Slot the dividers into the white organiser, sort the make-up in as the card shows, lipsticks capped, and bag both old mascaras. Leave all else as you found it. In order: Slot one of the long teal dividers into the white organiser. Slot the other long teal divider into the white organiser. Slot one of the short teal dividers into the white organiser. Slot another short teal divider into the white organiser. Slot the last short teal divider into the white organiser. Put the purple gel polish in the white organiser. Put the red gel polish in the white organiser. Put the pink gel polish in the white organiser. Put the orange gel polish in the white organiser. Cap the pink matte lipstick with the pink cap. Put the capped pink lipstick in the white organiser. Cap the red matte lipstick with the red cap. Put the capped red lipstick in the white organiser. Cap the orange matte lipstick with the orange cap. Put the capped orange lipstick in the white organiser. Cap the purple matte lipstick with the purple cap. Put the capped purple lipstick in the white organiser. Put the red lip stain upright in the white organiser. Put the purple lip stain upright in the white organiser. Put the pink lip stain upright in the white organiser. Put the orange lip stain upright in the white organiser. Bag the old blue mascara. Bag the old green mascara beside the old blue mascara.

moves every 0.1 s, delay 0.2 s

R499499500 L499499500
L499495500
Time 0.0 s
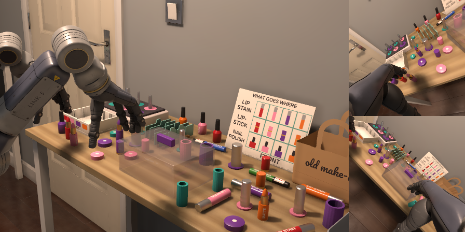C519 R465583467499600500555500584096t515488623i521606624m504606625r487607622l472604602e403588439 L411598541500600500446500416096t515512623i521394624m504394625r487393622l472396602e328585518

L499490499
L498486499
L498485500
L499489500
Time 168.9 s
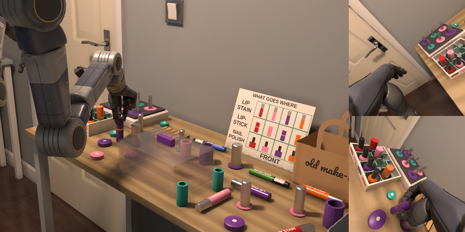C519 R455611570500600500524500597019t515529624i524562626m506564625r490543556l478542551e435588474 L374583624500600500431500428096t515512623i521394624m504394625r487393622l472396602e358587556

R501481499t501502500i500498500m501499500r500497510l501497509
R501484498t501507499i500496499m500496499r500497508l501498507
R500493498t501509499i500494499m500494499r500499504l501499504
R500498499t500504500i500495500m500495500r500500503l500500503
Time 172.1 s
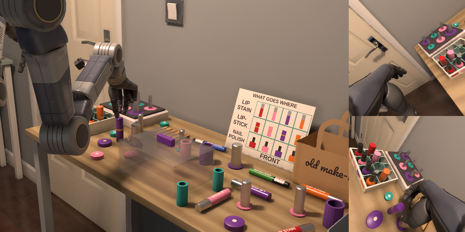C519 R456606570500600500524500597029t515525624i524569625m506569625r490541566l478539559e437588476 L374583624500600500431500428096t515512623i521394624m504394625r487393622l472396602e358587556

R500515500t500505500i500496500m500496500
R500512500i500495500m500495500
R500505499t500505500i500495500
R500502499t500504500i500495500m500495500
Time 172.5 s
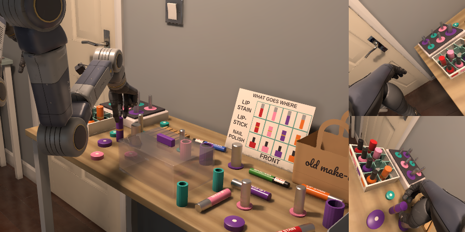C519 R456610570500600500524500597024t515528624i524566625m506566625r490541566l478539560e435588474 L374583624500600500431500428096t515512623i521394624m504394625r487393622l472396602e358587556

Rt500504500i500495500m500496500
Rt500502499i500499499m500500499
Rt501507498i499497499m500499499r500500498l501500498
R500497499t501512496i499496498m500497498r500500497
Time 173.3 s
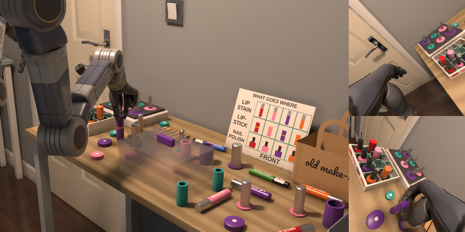C519 R456607570500600500524500597017t515532624i524564625m506563624r490541563l479540557e436588475 L374583624500600500431500428096t515512623i521394624m504394625r487393622l472396602e358587556

R500481499r499500497l500500498
R499489499l500500498
Rr500501497l500501498
hold
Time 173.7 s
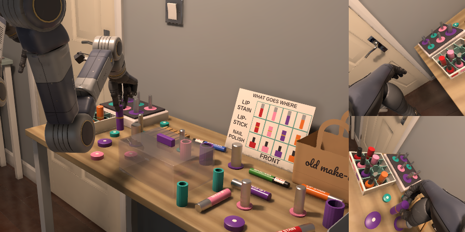C519 R456600570500600500524500597016t515531624i524564625m506562624r490540560l479540554e440587478 L374583624500600500431500428096t515512623i521394624m504394625r487393622l472396602e358587556

hold
Ri499493498r500501498l500501498
hold
R500500498
Rr499501499
hold
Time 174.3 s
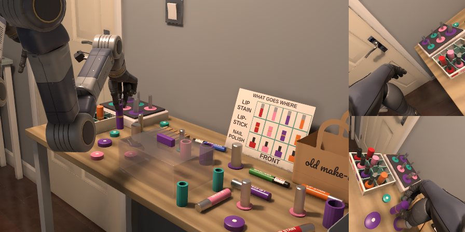C519 R456600570500600500524500597016t515531624i524563625m506562624r490542556l478541551e439587478 L374583624500600500431500428096t515512623i521394624m504394625r487393622l472396602e358587556

hold
R499490499
R499478500
R496464504
R492456508
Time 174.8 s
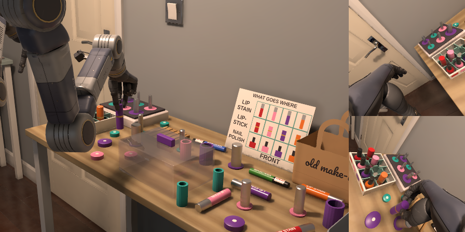C519 R456596570500600500524500597016t515531624i524563625m506562624r490543556l478541551e441587480 L374583624500600500431500428096t515512623i521394624m504394625r487393622l472396602e358587556

R484457516
R477464524501500501500
R470477531
R466490535501500501500
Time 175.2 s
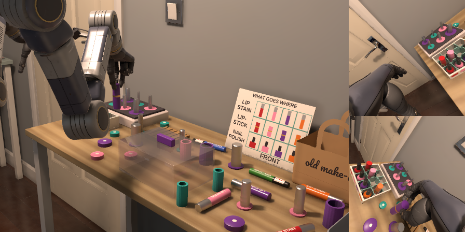C519 R449578577500600501524499597016t515531624i524563625m506562624r490543556l478541551e448580496 L374583624500600500431500428096t515512623i521394624m504394625r487393622l472396602e358587556

R466502537502500502500
R468512535
R474525527
R482535519
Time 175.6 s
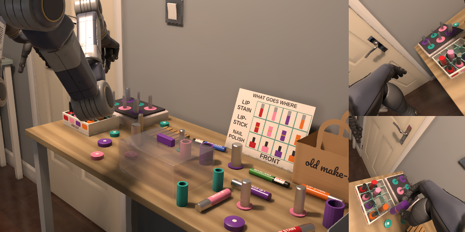C519 R436577592498600502524499597016t515531624i524563625m506562624r490543556l478541551e446575507 L374583624500600500431500428096t515512623i521394624m504394625r487393622l472396602e358587556

R490533509501500501500
R497524502
R500513499
R501505498501500500500
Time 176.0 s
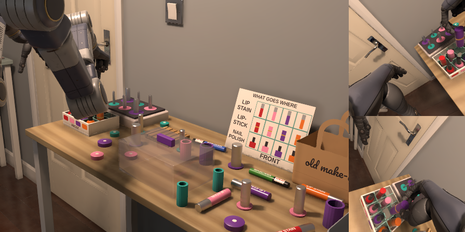C519 R429590599497600502524499597016t515531624i524563625m506562624r490543556l478541551e443577506 L374583624500600500431500428096t515512623i521394624m504394625r487393622l472396602e358587556

hold
hold
hold
hold
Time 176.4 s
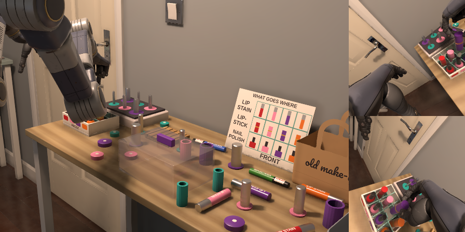C519 R429593599497600503524498597016t515531624i524563625m506562624r490543556l478541551e443577505 L374583624500600500431500428096t515512623i521394624m504394625r487393622l472396602e358587556

hold
R500498498
hold
R500499499
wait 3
R500510499
R501521499
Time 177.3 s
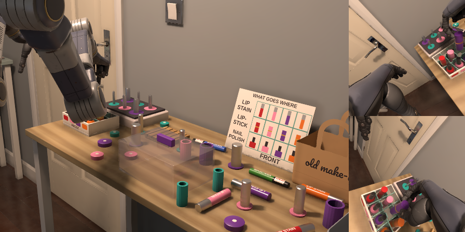C519 R429592599497600503524498597016t515531624i524563625m506562624r490543556l478541551e443577505 L374583624500600500431500428096t515512623i521394624m504394625r487393622l472396602e358587556

R501529499
R501531499
R500527498
R500519498t501508498i499494498m500497499
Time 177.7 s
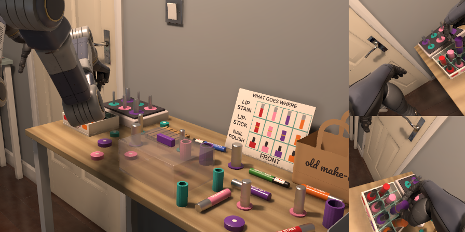C519 R429602599497600502524498597016t515531624i524563625m506562624r490543556l478541551e442580501 L374583624500600500431500428096t515512623i521394624m504394625r487393622l472396602e358587556

R500509499t500503500i500498500m500499500
R500503499t500499500i500501500m500501500
Rt500498500i500503500m500502500
Rt500498500i500503500m500503500
